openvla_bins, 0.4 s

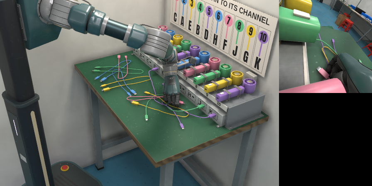R 177 51 1554, 20 82 53, -11 56 -82, 11, tips 18 29 105, 18 66 107, 6 44 74, -10 40 66, -21 39 59. Base. Camera 892, 0 -83 -55

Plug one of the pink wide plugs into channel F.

129 122 125 128 128 128 11 128 128 128 128 128 128 128 128 125 128 128 125 129 128 126 128 128 128
